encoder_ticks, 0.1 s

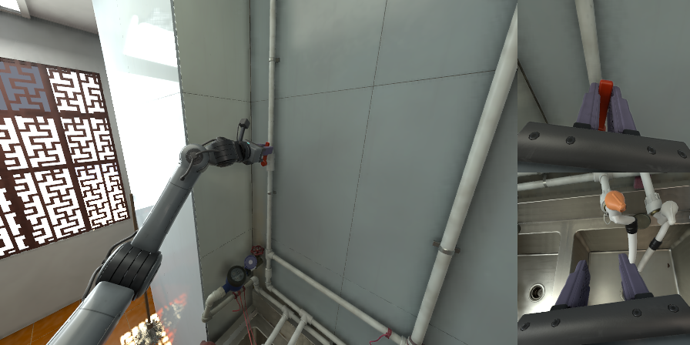R joints -1 55 -37 131 -5 -61 -117, 442 -220 1054, 72 6 -69, 9 -100 0, 42. L joints 92 44 -30 63 -48 -31 -130, 755 454 1697, 100 0 -4, -1 -96 -28, 16. Torso joints 598. Base. Head 40 15. Camera 232 60 1781, 74 62 -26, 64 -77 0
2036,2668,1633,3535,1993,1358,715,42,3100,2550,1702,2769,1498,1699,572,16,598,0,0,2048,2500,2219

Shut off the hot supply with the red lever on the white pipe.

2035,2670,1634,3536,1991,1358,716,42,3095,2569,1651,2816,1524,1701,483,0,598,0,0,2048,2499,2220
